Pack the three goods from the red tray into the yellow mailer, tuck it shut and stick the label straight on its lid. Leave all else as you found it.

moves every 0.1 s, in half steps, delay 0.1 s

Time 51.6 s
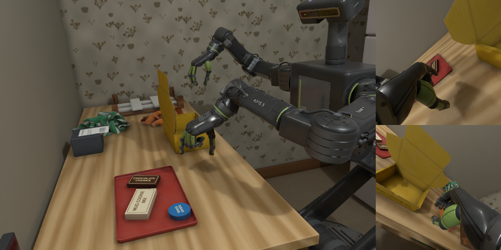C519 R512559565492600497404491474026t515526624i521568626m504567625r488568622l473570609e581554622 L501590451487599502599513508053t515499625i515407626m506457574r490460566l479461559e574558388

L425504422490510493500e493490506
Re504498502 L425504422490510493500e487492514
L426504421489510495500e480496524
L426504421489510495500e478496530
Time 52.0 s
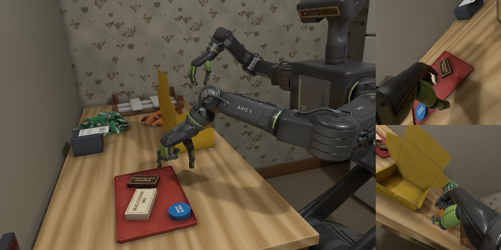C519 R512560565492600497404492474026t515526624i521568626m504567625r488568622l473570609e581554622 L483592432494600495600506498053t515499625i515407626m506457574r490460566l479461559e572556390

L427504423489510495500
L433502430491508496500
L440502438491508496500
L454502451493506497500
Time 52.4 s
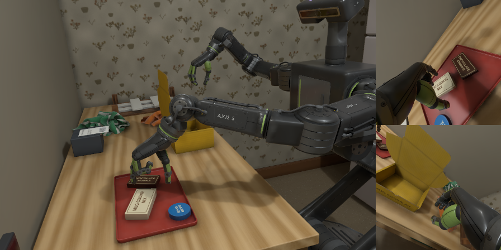C519 R512559565492600497404492474026t515526624i521568626m504567625r488568622l473570609e581554622 L468593416498599489600501491053t515499625i515407626m506457574r490460566l479461559e565555401

L476502476
hold
hold
hold
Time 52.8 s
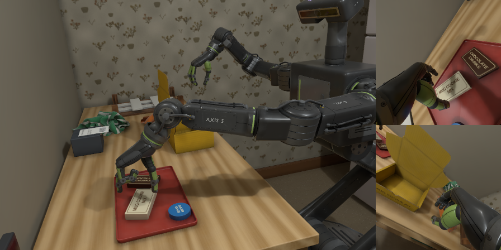C519 R512560565492600497404492474026t515526624i521568626m504567625r488568622l473570609e581554622 L463593411499599487599499489053t515499625i515407626m506457574r490460566l479461559e562555405

L500522500497500501500
L498544499
L500552500499500502500
L501542498499498502500
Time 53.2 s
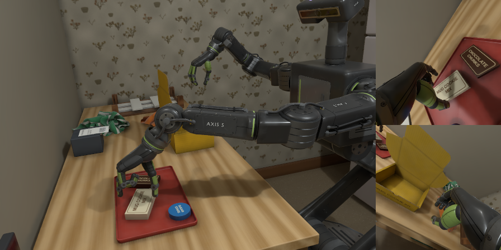C519 R512559565492600497404492474026t515526624i521568626m504567625r488568622l473570609e581554622 L462600411499599486599500489053t515499625i515407626m506457574r490460566l479461559e562559405

L503532499
L503522499
L503512499
hold
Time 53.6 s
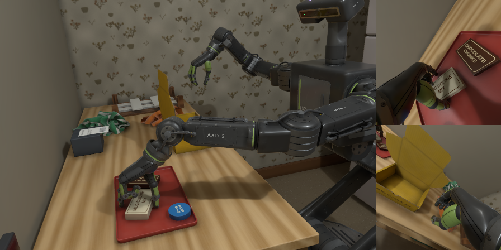C519 R512559565492600497404491474026t515526624i521568626m504567625r488568622l473570609e581554622 L462605412498599485599501490053t514500625i515407626m506457574r490460566l479461559e562561405

Lt502500500
hold
Lt502495500i500505500
L503502497t502489500i500511500
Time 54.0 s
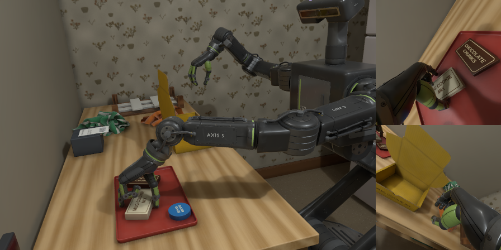C519 R512559565492600497404491474026t515526624i521568626m504567625r488568622l473570609e581554622 L462605412498599485599500490053t513500624i515407626m506457574r490460566l479461559e562561405

L503496497t502488500i500511500
Lt501488500i500511500
Lt500497500i500502500
Lt501490499i501510499m500500498r500499498l500500499
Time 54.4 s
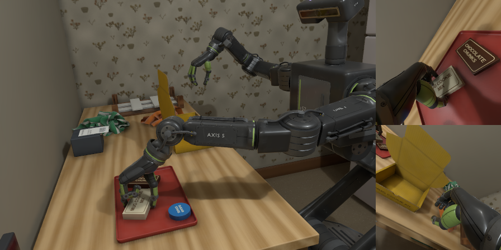C519 R512559565492600497404492474026t515526624i521568626m504567625r488568622l473570609e581554622 L463605411498599485599500490037t514490624i515418626m506457574r490460566l479461559e562561405

L503498499t502481498i502518497m500500497r500500497l501500497
Lt502476497i502523496m500500497r500500497
Lm500500497r500500497l501499497
Lt502475496i502523496m500500497r500500497l501500497
Lm500500497r500500497l500500498
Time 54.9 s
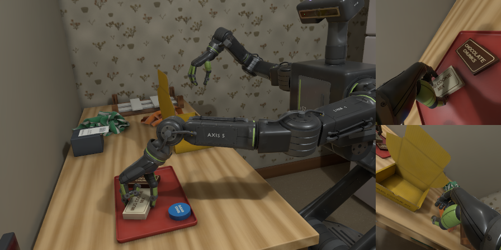C519 R512559565492600497404492474026t515526624i521568626m504567625r488568622l473570609e581554622 L463605411498599485599500490034t515488624i515421625m506456570r490460562l479460555e562561405

Lm500500497r500500497l500500498
hold
Lm500500497r500499497l500499498
hold
L501494498m500500497l500499498
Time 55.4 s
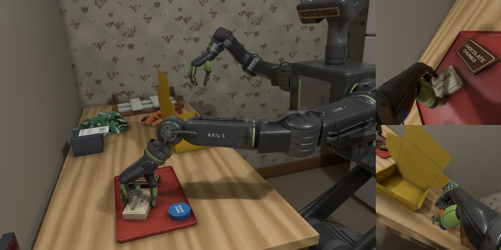C519 R512559565492600497404492474026t515526624i521568626m504567625r488568622l473570609e581554622 L463605411498599485599500490034t515488624i515421625m506456566r491459558l479460553e562561405

L501482498m500499498r499499499
L504462502502502501500
Re498500499 L515438511502506501500e507468485
L530424522502512501500m500499499r500498499l500499499
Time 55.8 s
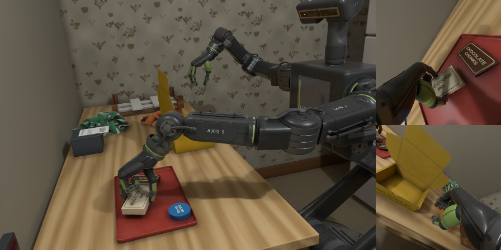C519 R512560565492600497404492474026t515526624i521568626m504567625r488568622l473570609e581554622 L463598412498599486599500488034t515487624i515420625m506456563r490458557l478459551e563557403

L552438541500520500500
L570464558500526500500
L580476565501530498500
L581480568501532498500e532500458
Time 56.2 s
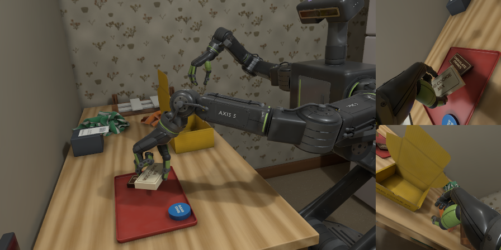C519 R512559565492600497404492474026t515526624i521568626m504567625r488568622l473570609e581554622 L477588423495599486596501471035t515487624i515420625m506455563r490457556l478458550e570555392

L581480568501532498500e529494465
L580478567501532498500e523496473
L579478569503532499500e518496480
Re502500501 L577480572503530499500
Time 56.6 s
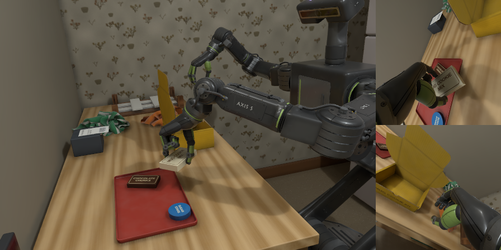C519 R512559565492600497404492474026t515526624i521568626m504567625r488568622l473570609e581554622 L491585436493599487588500452035t515487624i515420625m506455563r490457556l478458550e575554387

L568482577501528498500
L558484585501528498500
L548486594500526500500
L538490596500524500500
